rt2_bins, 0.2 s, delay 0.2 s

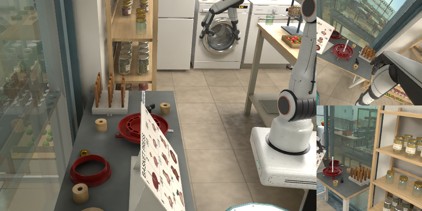R 341 -372 410, 0 0 -100, 100 0 0, 117, tips 21 -16 175, 25 148 177, 6 97 165, -17 105 169, -38 124 154. Base. Camera 495 1128 870, 7 -87 -49, -100 -9 2

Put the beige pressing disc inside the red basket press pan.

0 128 128 128 128 128 128 74 128 128 128 128 128 128 128 128 126 128 128 127 127 129 121 128 128 128
